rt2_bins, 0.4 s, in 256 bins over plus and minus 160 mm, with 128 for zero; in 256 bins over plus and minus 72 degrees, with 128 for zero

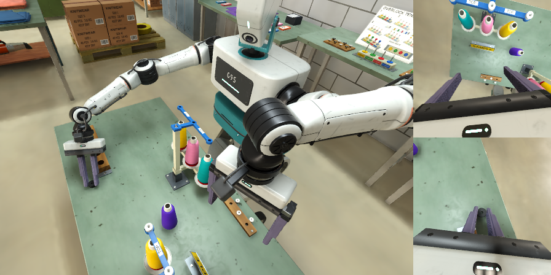R 685 -97 752, 20 49 -85, 92 -39 0, 25. L 409 390 1048, 0 0 -100, 34 -94 0, 128. Base. Camera 610 525 1499, -42 -58 -70, -84 53 6

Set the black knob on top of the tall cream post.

0 125 130 141 128 128 132 255 128 128 128 128 128 128 0 128 128 128
